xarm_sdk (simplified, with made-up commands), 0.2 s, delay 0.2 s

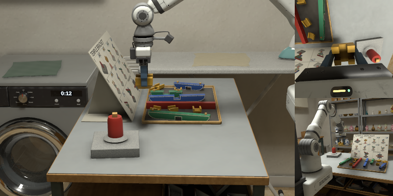R 674 48 186, -1 0 -100, -4 100 0, 58. Base. Camera 534 1645 648, 8 -95 -31, -100 -8 -2
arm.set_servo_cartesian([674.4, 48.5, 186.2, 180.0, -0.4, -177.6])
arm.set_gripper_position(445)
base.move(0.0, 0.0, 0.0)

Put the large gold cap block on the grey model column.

arm.set_servo_cartesian([721.0, 132.8, 198.7, 179.9, -0.3, -175.7])
arm.set_gripper_position(404)
base.move(0.2, 0.0, 0.0)
